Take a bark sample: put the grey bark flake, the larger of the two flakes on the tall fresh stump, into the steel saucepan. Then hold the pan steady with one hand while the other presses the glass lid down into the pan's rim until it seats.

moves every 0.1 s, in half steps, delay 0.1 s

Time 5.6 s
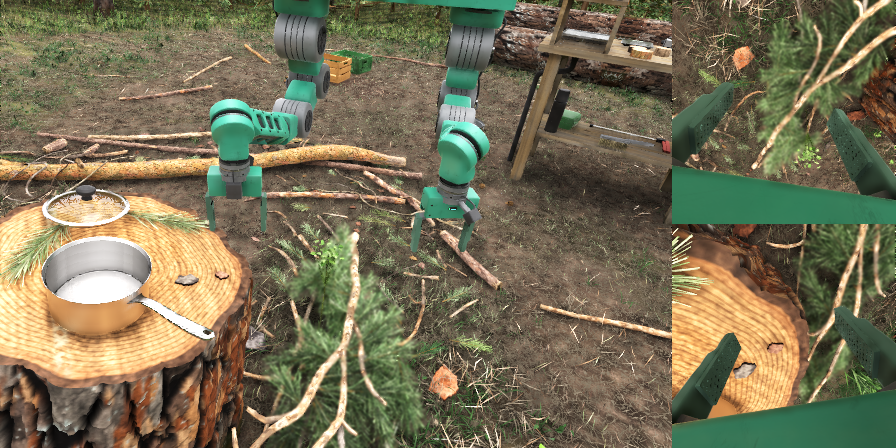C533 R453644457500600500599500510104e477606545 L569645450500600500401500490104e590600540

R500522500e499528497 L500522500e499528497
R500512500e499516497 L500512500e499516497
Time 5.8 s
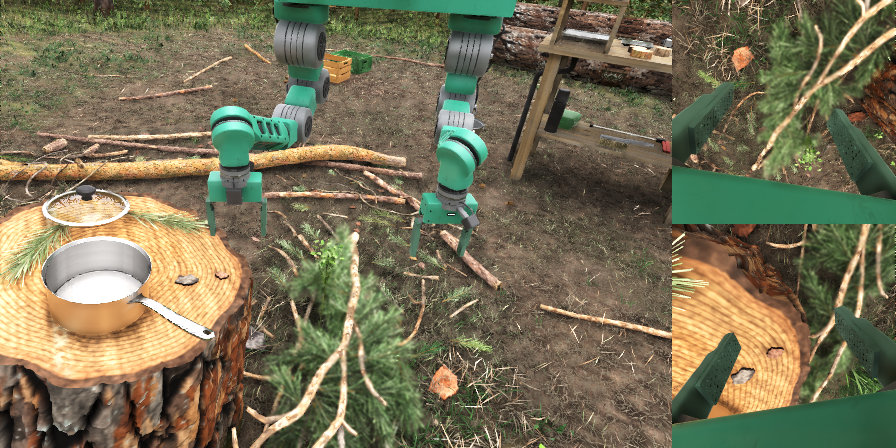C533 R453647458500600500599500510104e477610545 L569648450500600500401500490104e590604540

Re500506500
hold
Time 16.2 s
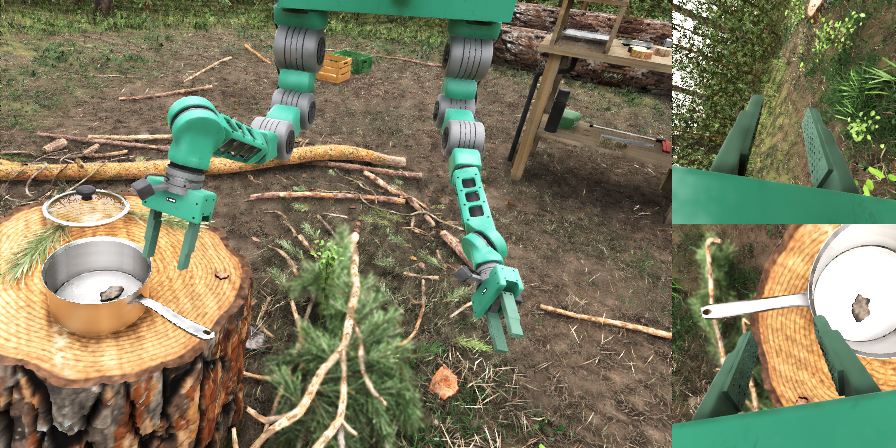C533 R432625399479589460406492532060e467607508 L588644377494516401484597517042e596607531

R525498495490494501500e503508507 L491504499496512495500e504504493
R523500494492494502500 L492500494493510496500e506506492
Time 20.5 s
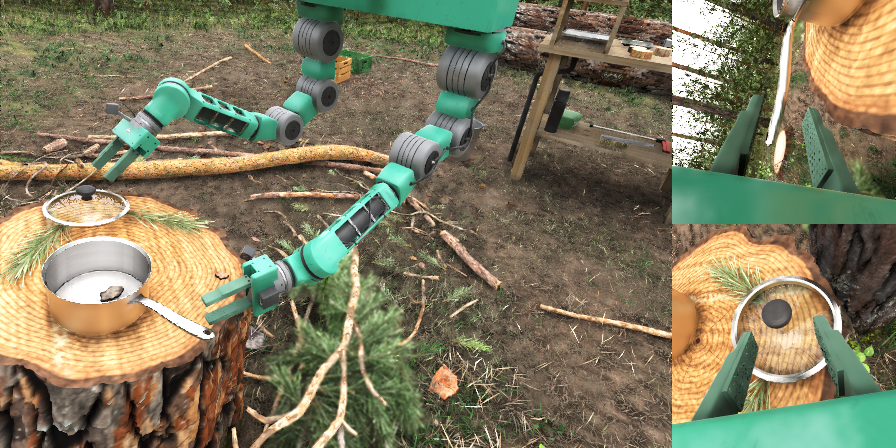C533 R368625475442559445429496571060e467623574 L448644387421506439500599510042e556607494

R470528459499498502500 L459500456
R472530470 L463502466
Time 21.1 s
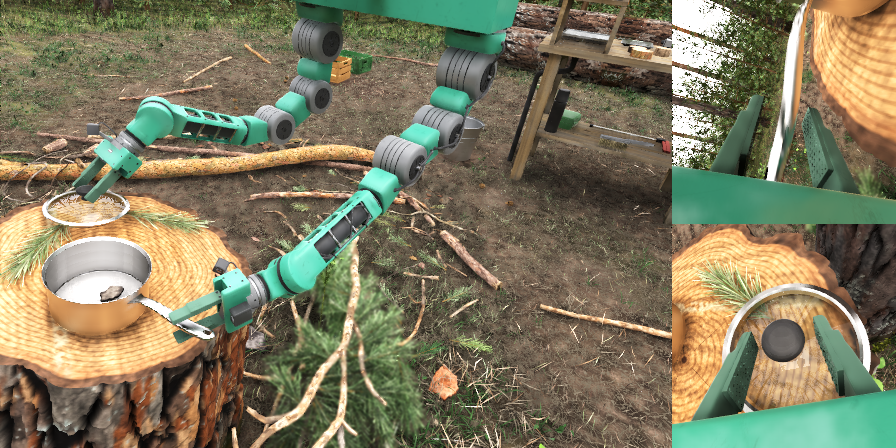C533 R361633466442559444429496570060e461620568 L437644377421506439499599510042e545605482

hold
hold
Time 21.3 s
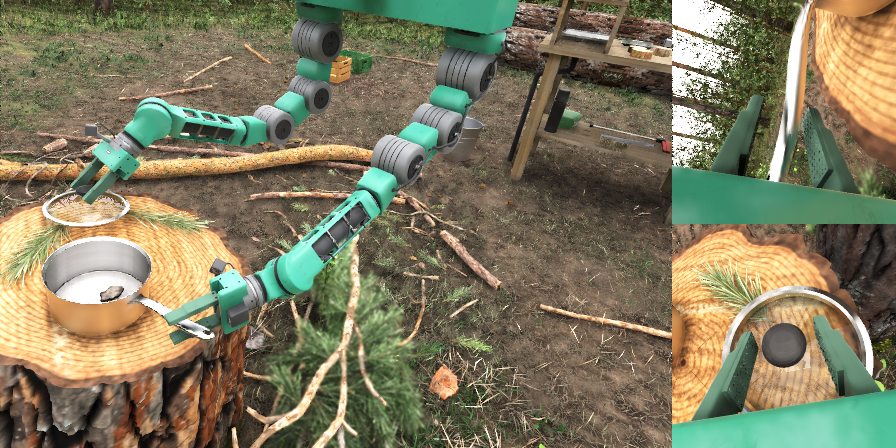C533 R360633465442559444429496570060e461620567 L436643376421506439499599510042e544604481

hold
hold
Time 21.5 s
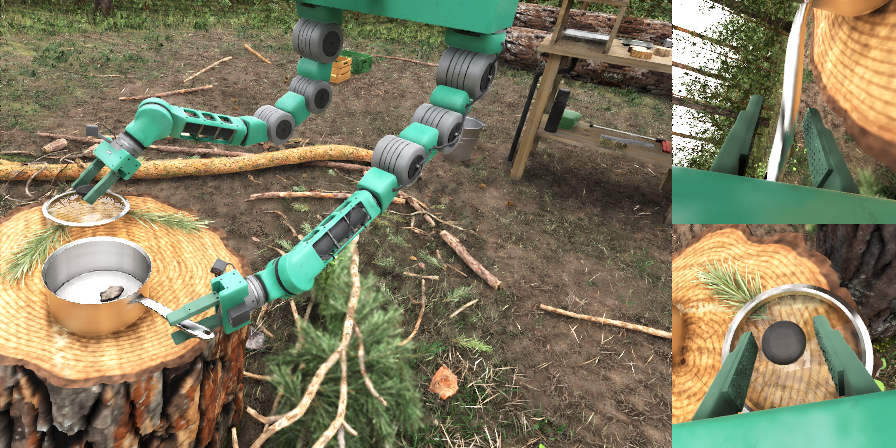C533 R361634465442559444429496570060e461620567 L437644377421506439500599510042e544604481

R498498499
R498498499
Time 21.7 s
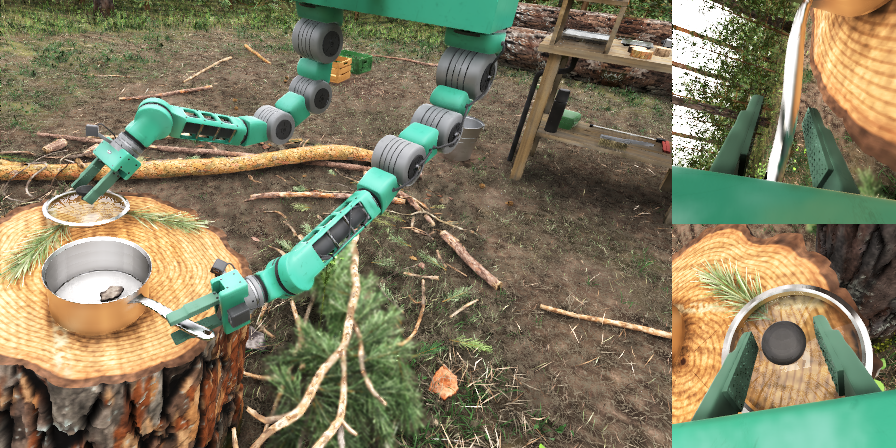C533 R360633465442559444429496570060e461620567 L437644377421506439500599510042e544604481

L500500500
hold
hold
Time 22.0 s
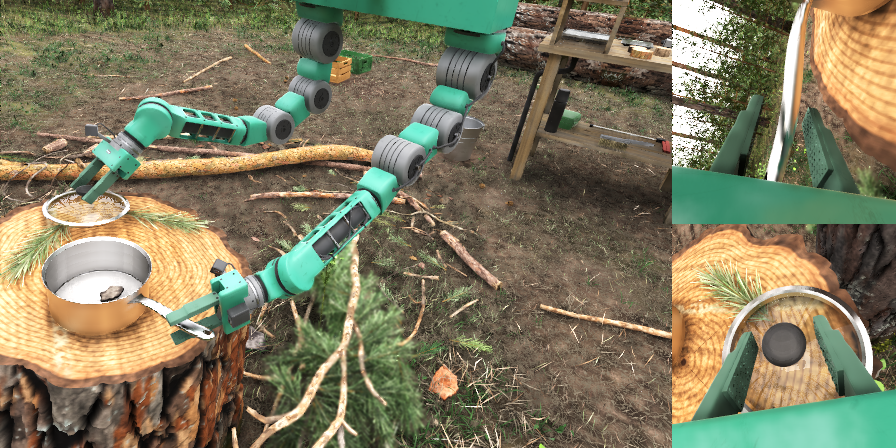C533 R360633465442559444429496570060e460620567 L437644377421506439500599510042e544604481

R500500500500500500470 L500500500500500500466
hold
hold
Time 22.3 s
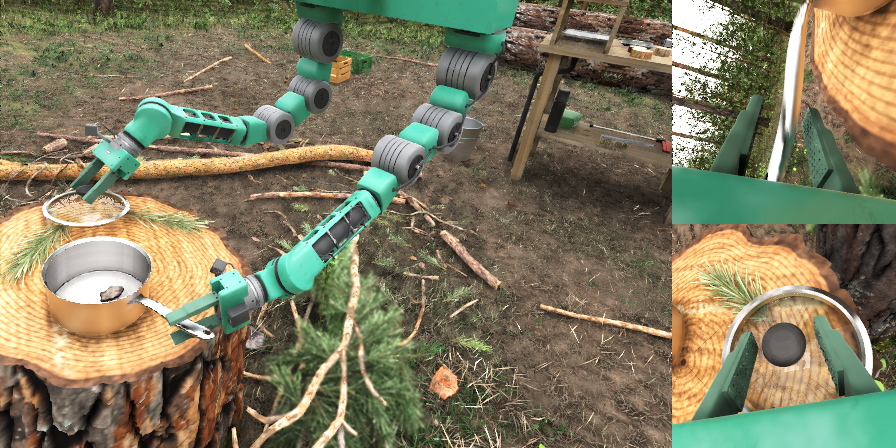C533 R360633465442559444429496570060e460620567 L437644377421506439500599510042e544604481

hold
hold
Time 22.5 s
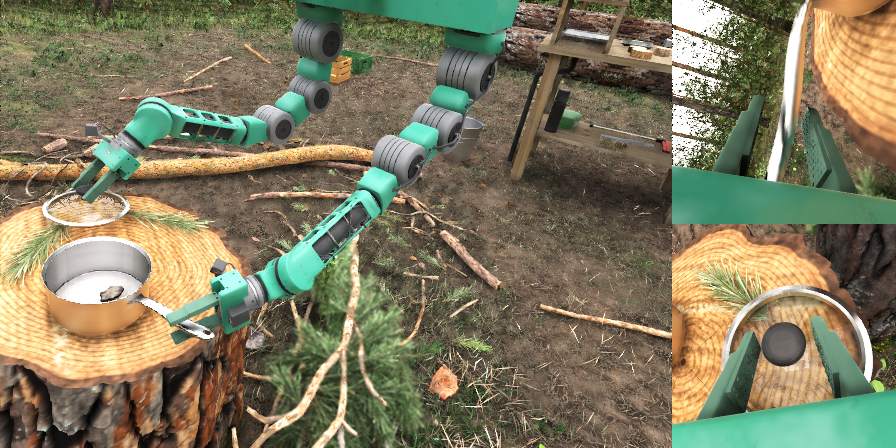C533 R360633465442559444429496570051e460620567 L437644377421506439500599510036e544604481

hold
hold
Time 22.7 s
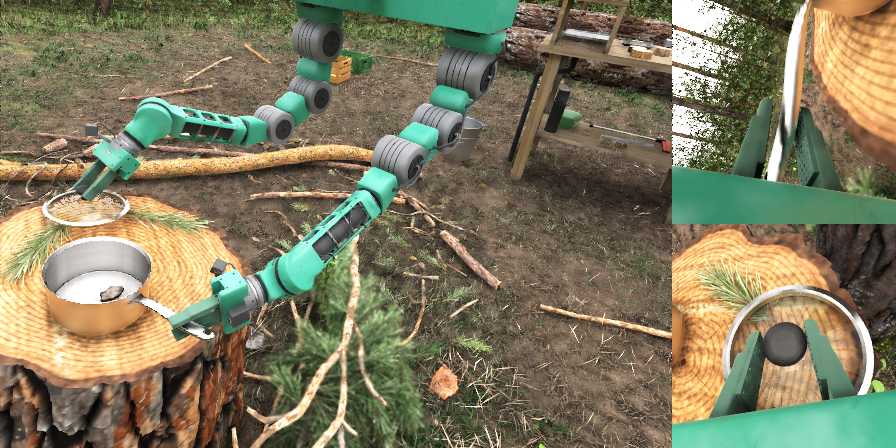C533 R360633465442559444429496570041e460620567 L437644377421506439500599510019e544604481

hold
hold
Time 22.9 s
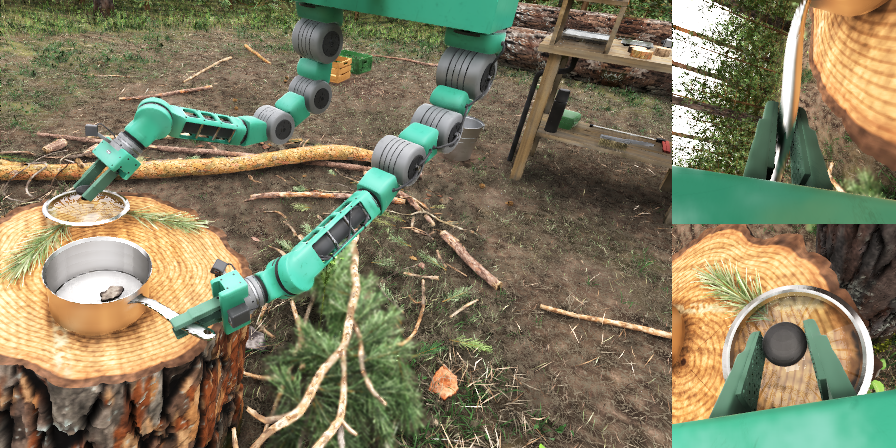C533 R360633465442559444429496570040e460620567 L437644377421506439500599510013e544604481

hold
hold
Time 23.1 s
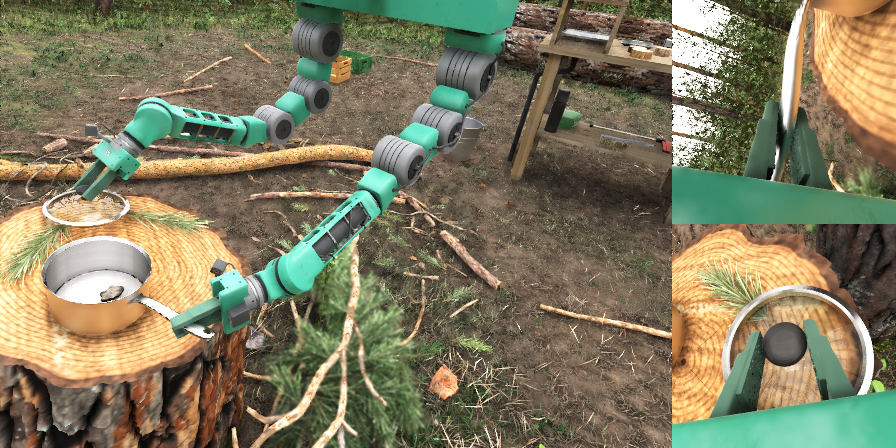C533 R360633465442559444428496570040e460620567 L437644377421506439499599510013e544604481

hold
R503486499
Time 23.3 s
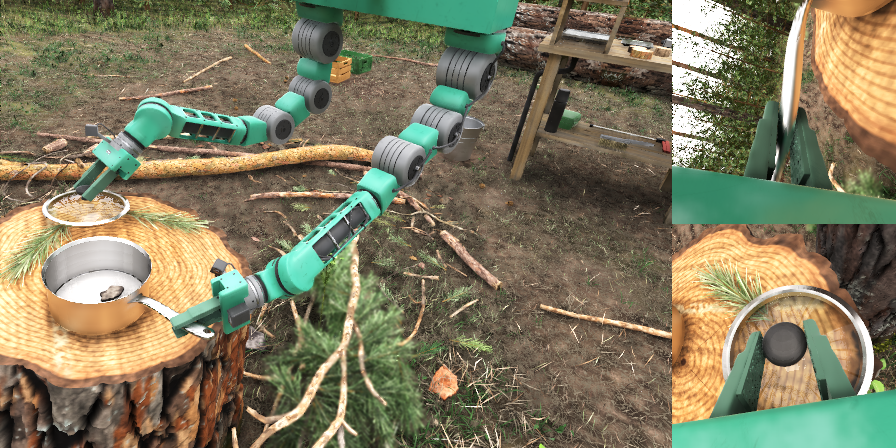C533 R360633465442559444428496570040e460620567 L437644377421505439499599510013e544605482

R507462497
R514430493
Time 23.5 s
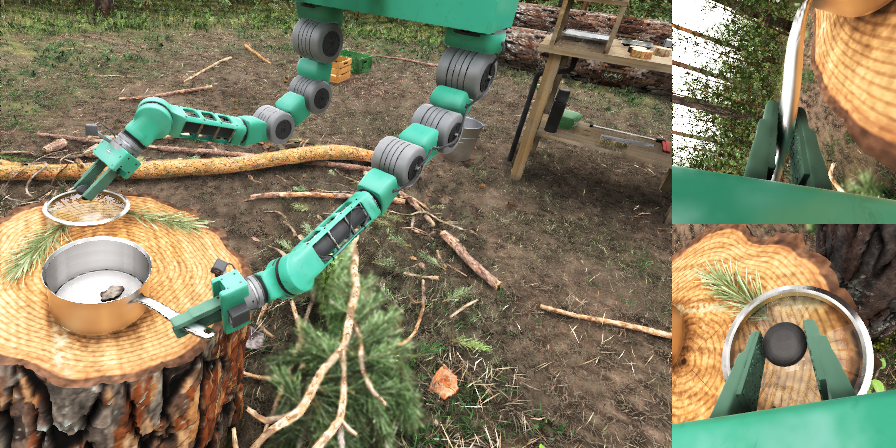C533 R361632465442559444429496570040e460620567 L437644377421505439499599510013e544605482

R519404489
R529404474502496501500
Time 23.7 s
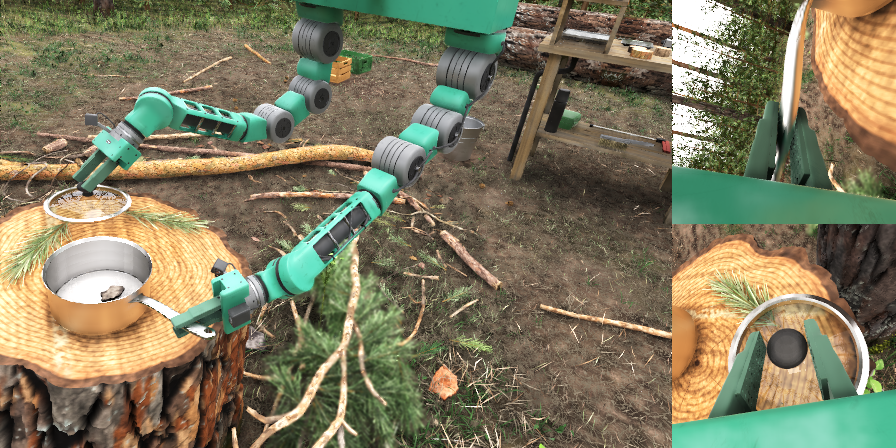C533 R362624464442558443429496570041e460619566 L437644377421505439499599510013e544605482

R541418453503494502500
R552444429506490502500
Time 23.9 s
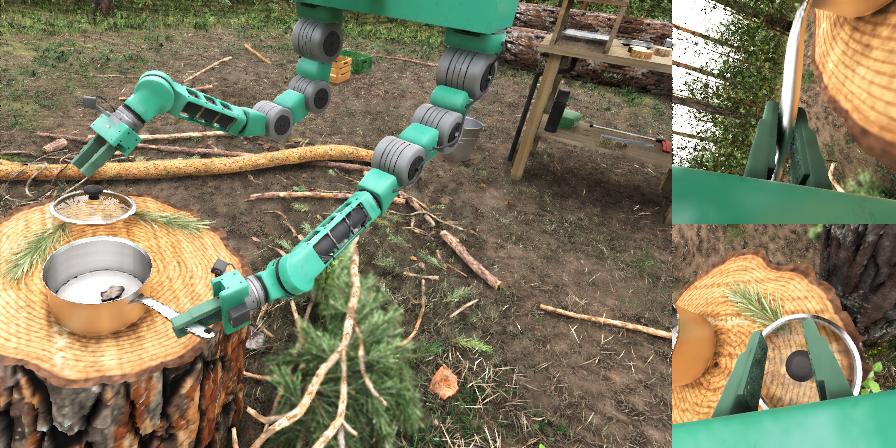C533 R365615462442558443428495569035e460616564 L437644377421505439499599510013e544605482

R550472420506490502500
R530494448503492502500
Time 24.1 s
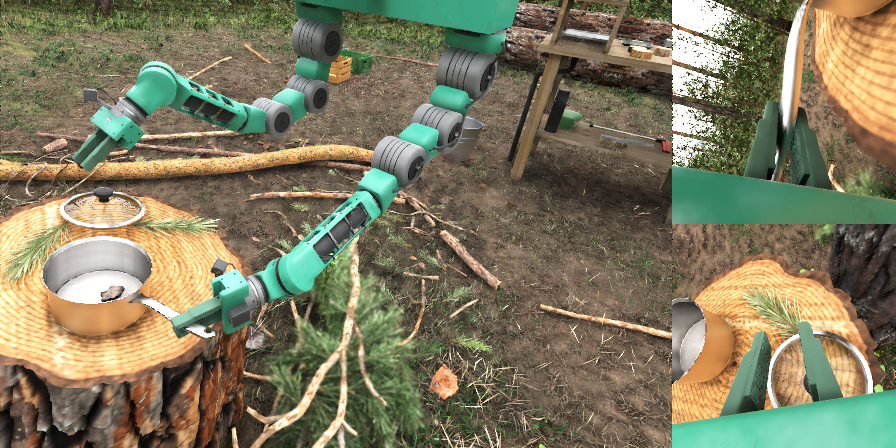C533 R369610456443559442426494567030e459612560 L437644377421505439499599510013e544605482

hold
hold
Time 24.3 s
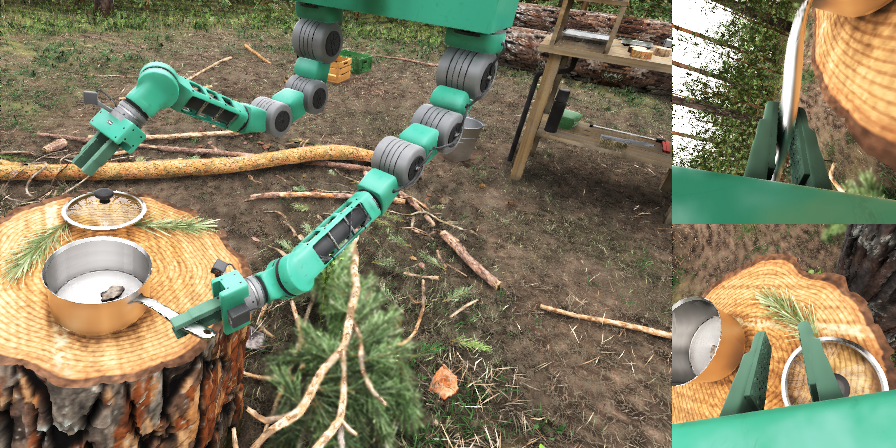C533 R373609449444559442424492564030e460610556 L437644376421505439499600510013e544605482

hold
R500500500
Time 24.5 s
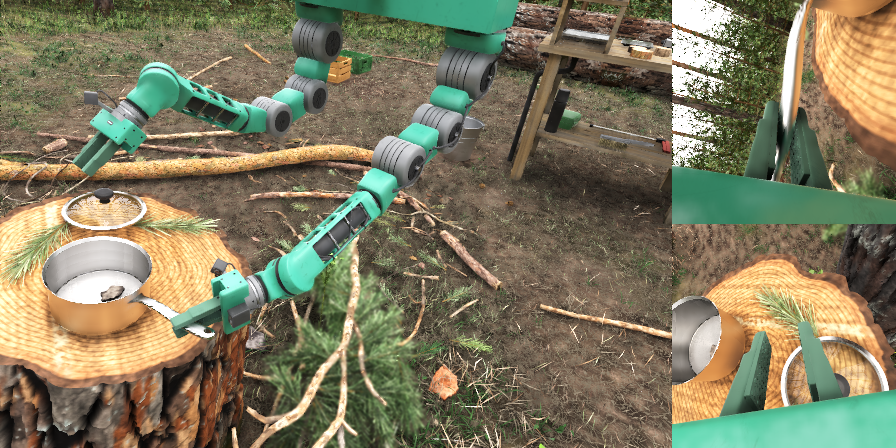C533 R373609450445559442424492564030e460610556 L437644377421505439499599510013e544605482

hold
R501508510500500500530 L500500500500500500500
